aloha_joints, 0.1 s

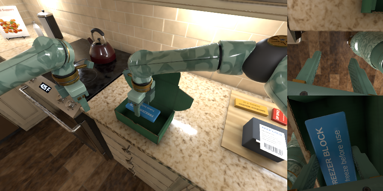R joints 101 9 -104 89 123 -92 49, 449 6 109, 1 0 -100, 84 -55 0, 57. L joints 76 50 -66 112 128 -129 60, 438 236 148, 1 0 -100, -71 -70 -1, 50. Torso joints 387. Base. Head 0 46. Camera 130 0 511, 70 0 -72, 0 -100 0
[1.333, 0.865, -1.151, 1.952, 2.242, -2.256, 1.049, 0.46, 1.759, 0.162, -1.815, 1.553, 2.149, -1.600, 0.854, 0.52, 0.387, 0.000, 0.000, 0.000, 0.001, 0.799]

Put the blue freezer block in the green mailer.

[1.332, 0.865, -1.151, 1.952, 2.242, -2.256, 1.049, 0.46, 1.753, 0.162, -1.816, 1.551, 2.144, -1.597, 0.851, 0.43, 0.387, 0.000, 0.000, 0.000, 0.001, 0.799]
